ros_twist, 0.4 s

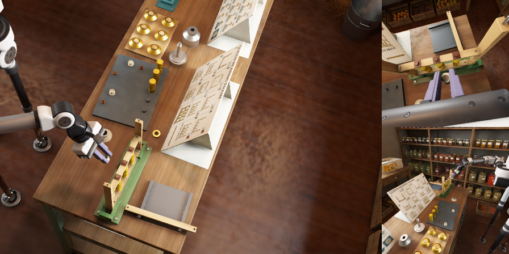R 699 -171 1004, 57 -1 -82, -1 -100 0, 18. Base. Camera 1015 -739 2404, -6 49 -87, 94 32 12

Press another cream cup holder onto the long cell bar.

twist: {linear: {x: 0.050, y: -0.076, z: 0.014}, angular: {x: 0.00, y: 0.00, z: 0.00}}
gripper: {position: 0.009}
cmd_vel: {linear: {x: 0.000, y: 0.000}, angular: {z: 0.000}}
